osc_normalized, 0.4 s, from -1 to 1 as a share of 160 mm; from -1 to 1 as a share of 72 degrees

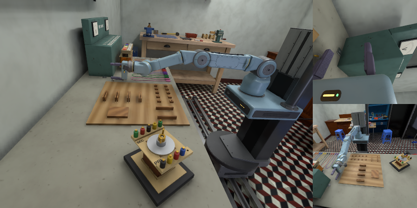R 977 -9 100, 100 0 2, -2 0 100, 72. Base. Camera 809 878 377, -11 -85 -51, -99 7 9

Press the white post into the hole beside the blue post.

[0.022, 0.015, -0.044, 0.003, 0.007, -0.007, -1.00, 0.000, 0.000, 0.000]
